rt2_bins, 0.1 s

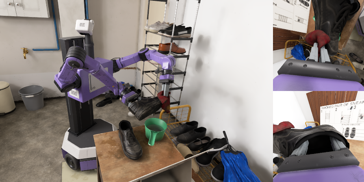R 546 -85 764, 96 -12 -27, -13 -99 -4, 73. L 622 71 814, 21 -43 -88, -78 46 -42, 11. Base. Camera 951 -834 1277, -46 77 -43, 84 54 6

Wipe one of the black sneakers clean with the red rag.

0 128 128 128 128 128 128 0 128 132 127 128 128 128 238 128 128 128
